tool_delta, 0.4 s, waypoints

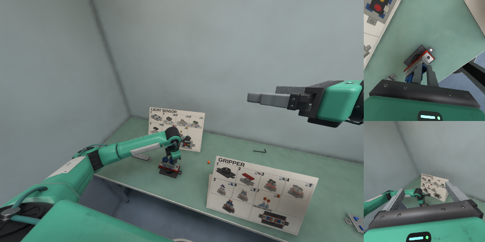R 201 129 255, -51 32 80, 86 11 51, 110. L -45 644 411, 0 100 1, 33 1 -94, 14. Base. Head 15 40. Camera 1636, 0 64 77, 100 0 0

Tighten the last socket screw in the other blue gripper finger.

R500500500 L500504500500500558487 B500500500
